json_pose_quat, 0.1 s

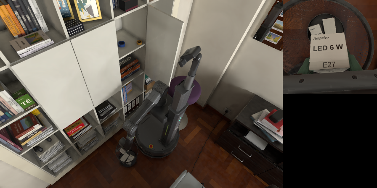R 85 462 308, 0 -1 -100, 100 10 0, 59. Camera -512 827 2237, 43 -43 -79, -69 -72 2
{"arm": {"position": [0.085, 0.462, 0.308], "rotation": [0.002, 0.672, 0.741, -0.002], "gripper": 0.059}}

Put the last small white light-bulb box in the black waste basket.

{"arm": {"position": [0.085, 0.462, 0.293], "gripper": 0.055}}
